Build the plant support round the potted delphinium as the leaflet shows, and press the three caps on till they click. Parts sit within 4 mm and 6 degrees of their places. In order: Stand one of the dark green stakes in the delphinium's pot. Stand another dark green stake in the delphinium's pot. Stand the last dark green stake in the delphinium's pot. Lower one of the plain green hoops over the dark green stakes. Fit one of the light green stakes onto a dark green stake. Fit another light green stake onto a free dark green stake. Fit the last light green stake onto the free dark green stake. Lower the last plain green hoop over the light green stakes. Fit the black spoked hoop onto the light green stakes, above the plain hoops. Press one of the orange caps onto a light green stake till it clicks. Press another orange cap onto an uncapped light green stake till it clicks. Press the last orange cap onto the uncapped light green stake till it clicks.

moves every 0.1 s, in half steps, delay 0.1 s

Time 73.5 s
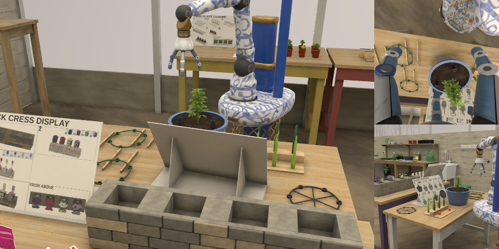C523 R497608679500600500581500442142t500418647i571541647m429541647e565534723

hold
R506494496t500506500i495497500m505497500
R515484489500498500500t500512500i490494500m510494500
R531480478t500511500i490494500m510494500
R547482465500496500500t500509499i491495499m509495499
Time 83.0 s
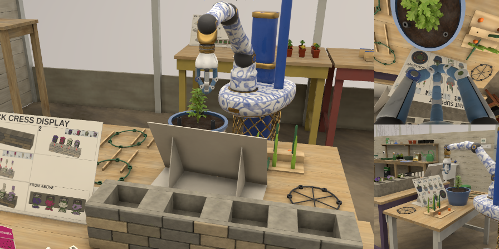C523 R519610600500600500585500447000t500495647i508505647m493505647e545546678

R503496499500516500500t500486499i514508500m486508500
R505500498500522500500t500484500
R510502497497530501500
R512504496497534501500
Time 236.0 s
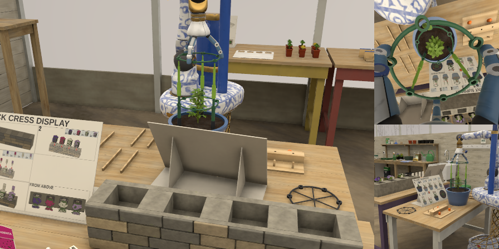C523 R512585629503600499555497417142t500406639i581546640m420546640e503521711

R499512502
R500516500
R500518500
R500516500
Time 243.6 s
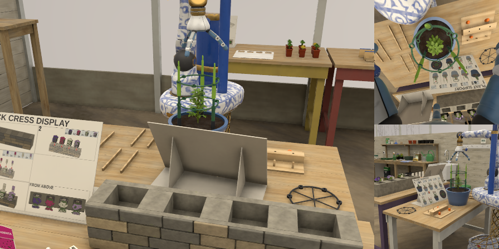C523 R512579629503600498555496417142t500391627i596556628m406554630e503521712

hold
hold
hold
B499501500
B495504500
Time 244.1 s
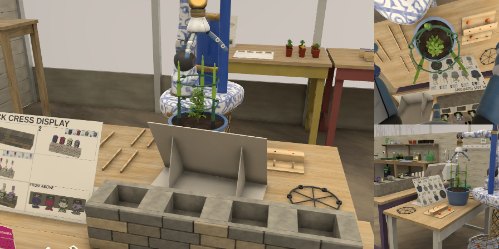C523 R512580629503600498555497417142t500391627i596556628m406554630e503521712

B491509500
B486513500
B481517500
B477521500
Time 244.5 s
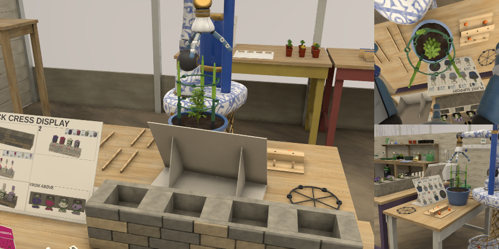C523 R518580630503600498555497417142t500391627i596556628m406554630e508521713

B474524500
R501500498 B471527501
B469529501
B468530500
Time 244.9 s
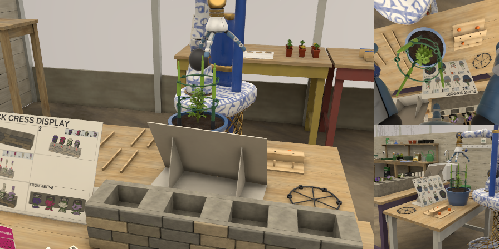C523 R533580634503600498555496417142t500391627i596556628m406554630e522521716

B468530500
B468530500
B468529501
B470527501
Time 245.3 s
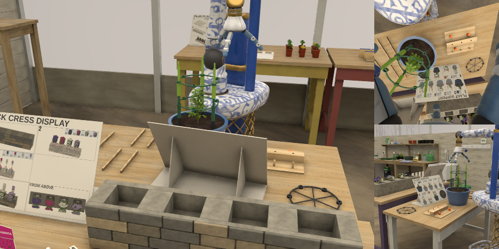C523 R554580638503600498555497417142t500391627i596556628m406554630e544521721

B473525500
B477522500
B481518500
B485513500
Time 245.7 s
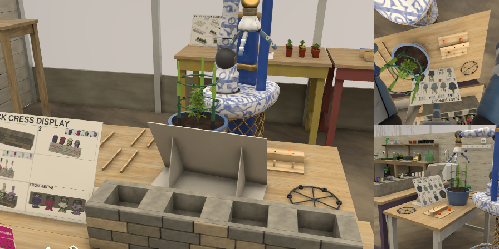C523 R566580640503600498555497417142t500391627i596556628m406554630e555521723

B490509500
B495505500
B499504500
B501509500
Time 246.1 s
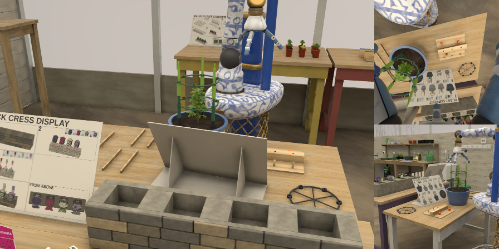C523 R571580641503600498555497417142t500391627i596556628m406554630e562521724

B501518500
B501526500
B502533500
B503539500
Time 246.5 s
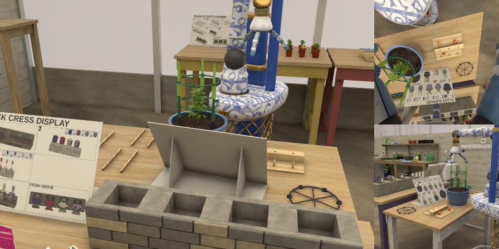C523 R579580635503600498555496417142t500391627i596556628m406554630e570521718

B503544500
B503547500
B503549500
B503549500
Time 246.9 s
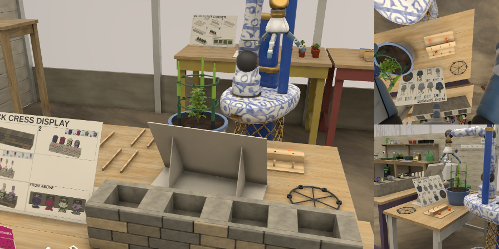C523 R592580625503600498555496417142t500391627i596556628m406554630e581521709

B503548500
B502545500
B502541500
B502535500
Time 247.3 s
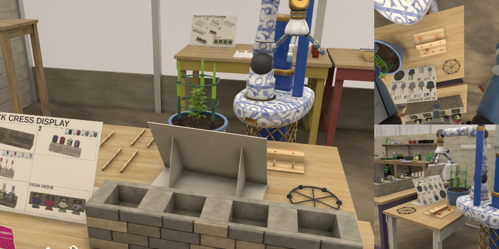C523 R608580613503600498555497417142t500391627i596556628m406554630e597521697

B502527500
B501519500
B501511500
hold
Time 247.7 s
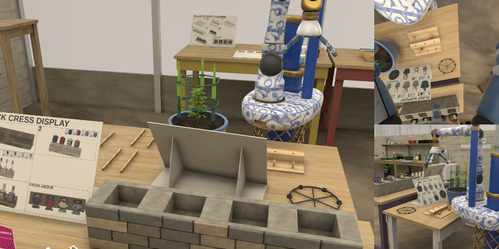C523 R616580606503600498555497417142t500391627i596556628m406554630e606521689

hold
hold
hold
hold
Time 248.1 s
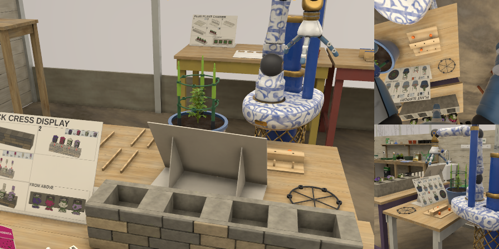C523 R616580606503600498555497417142t500391627i596556628m406554630e607521689

hold
hold
R500508489500502500500
R499518476500504500500
R499534461500506500500
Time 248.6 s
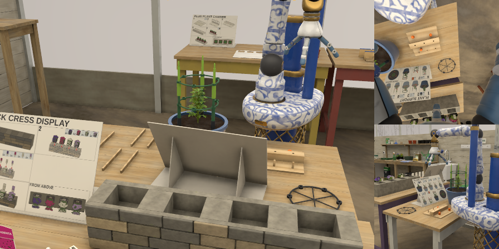C523 R616582604503600498554497416142t500391627i596556628m406554630e606521686

R499548450500508500500
R498562441500508500500
R499572433499508502500
R498578430499508502500
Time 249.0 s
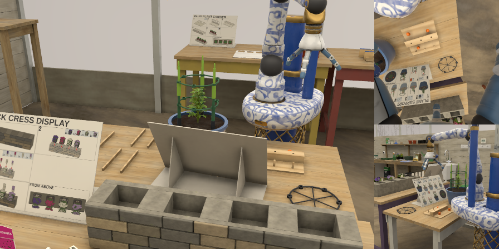C523 R615595592502600499549498413142t500391627i596556628m406554630e600522672

R499580428500508500500
R499582428498508499500
R499582428497508501500
R498582430497508501500
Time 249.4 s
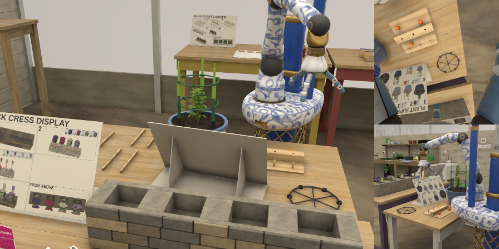C523 R615612577502600500544499410142t500391627i596556628m406554630e595528654

R498580430497508501500
R498582430497508501500
R498582430497508501500
R498584430498506499500
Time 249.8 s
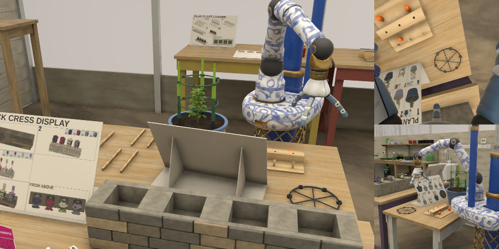C523 R615629562501600500539500408142t500391627i596556628m406554630e594539637

R498584432498506499500
R498584432497508501500
R499584435497508501500
R498586436497508501500
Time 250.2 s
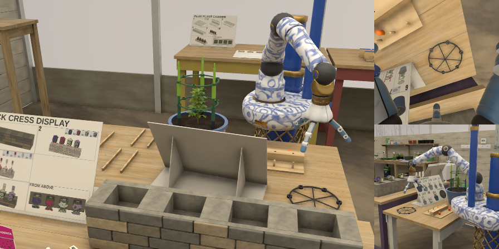C523 R614647549501600501534500406142t500391627i596556628m406554630e595554622

R498588436497506501500
R500590442497506501500
R500590448497506501500
R498582458497506501500
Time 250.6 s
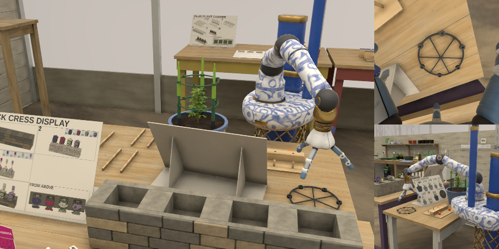C523 R614664538500600501530501405142t500391627i596556628m406554630e597569613

R498572469
R501554483
R499538493
R499520497
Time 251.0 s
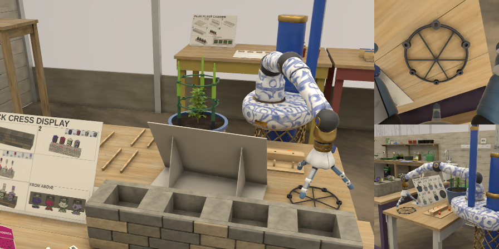C523 R614679533500600501528501404142t500391627i596556628m406554630e600585607

hold
hold
hold
hold
R498512499t500501501i499499501m501499501
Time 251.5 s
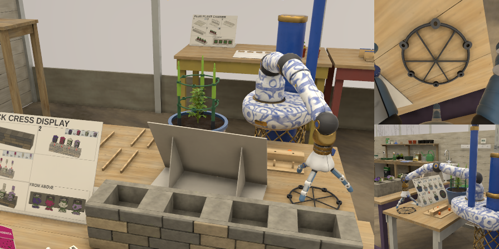C523 R614680532500600500528500404142t500391627i596556628m406554630e600586607

R497524501t500504503i495497504m505497504
R499530502t500503502i498498502m502499501
R498530504i498499502m502499502
R499534502t500501501m499501499
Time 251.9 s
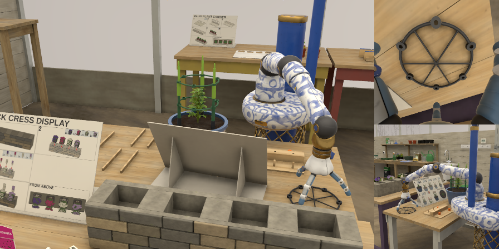C523 R614684533500600500528500404142t500394629i593554631m409552632e600589606

R500538500
R500534500
R500526500
R500514500
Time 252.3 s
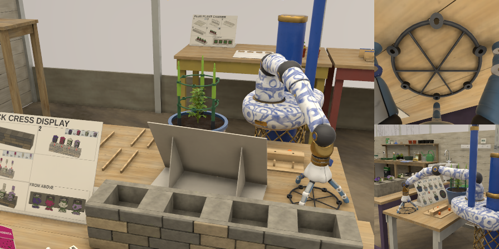C523 R613692533500600500528500404142t500395630i593554631m408553632e601594605

hold
Ri499499500
hold
Rt500502502m503498502
R501498503t500505504i495497503m505497503
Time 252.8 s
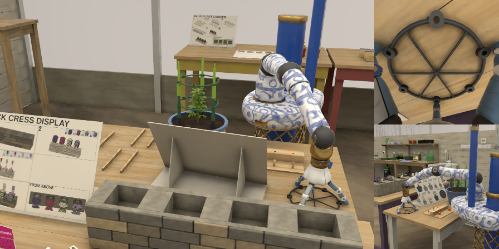C523 R613693533500600500528500404142t500395630i592553631m408553631e600594605

R499494502i495497503
Rt500505504i495497503m505497503
Rt500505504i495497504m505497504
Rt500501501i498499502m502499502
Rt500503502i494497504m506496504
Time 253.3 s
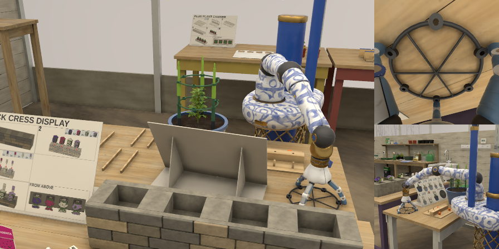C523 R613692533500600500528500404142t500399633i587550635m414550635e600593605

Rt500506503i490494506m509494506
hold
Rt500507504m509495506
hold
R500500500
R500496500
R500492500
R499486502
R499480502
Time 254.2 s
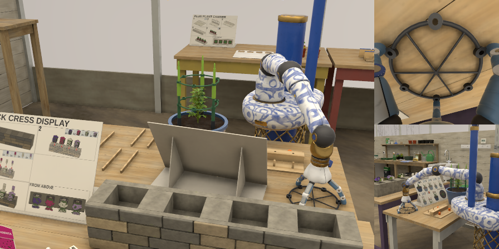C523 R613691533500600500528500404142t500399634i586550635m414550636e600593605

R500478500
R502486501
hold
hold
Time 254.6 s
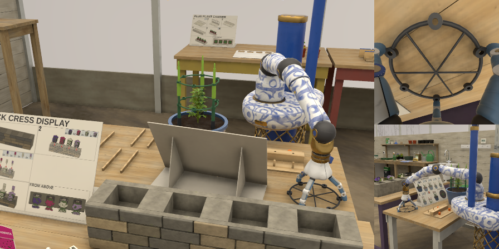C523 R614688533500600500528500404142t500399634i586550635m414550636e600590606

hold
R499484502t500507504m507495504
R498464504
R498444510500498500500
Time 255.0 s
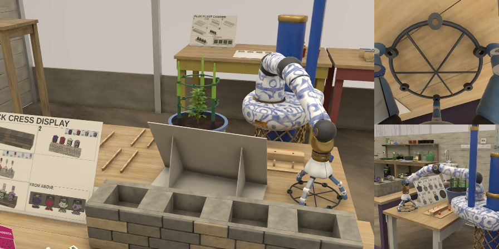C523 R614685533500600500528500404142t500399634i586550635m414550635e600589606

R498430521500494500500
R492416536500490500500
R486410550501488498500i492494506
R477408557503488499500
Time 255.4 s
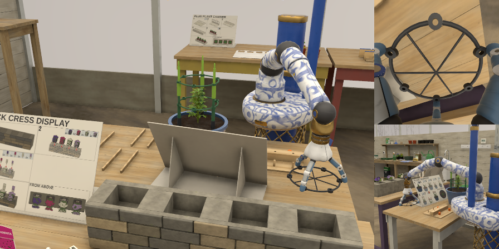C523 R613670539500600499533499406142t500399634i586550635m414550635e598575610

R471410560502488501500
R466412562502490501500e467416560
R462414562502490501500
R457414562503490499500
